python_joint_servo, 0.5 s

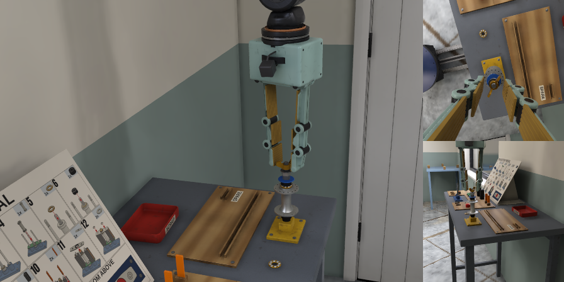R joints 7 34 106 0 40 -76, 762 -93 181, 0 0 -100, 93 -37 0, 40. Torso joints 164. Camera 548 862 612, 34 -86 -37, -94 -35 -6
arm.servo_j([0.125, 0.601, 1.848, -0.002, 0.696, -1.320])
arm.gripper.move(0.040)
torso.move(0.164)

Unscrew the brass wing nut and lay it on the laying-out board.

arm.servo_j([0.125, 0.604, 1.852, -0.002, 0.687, -1.320])
arm.gripper.move(0.009)
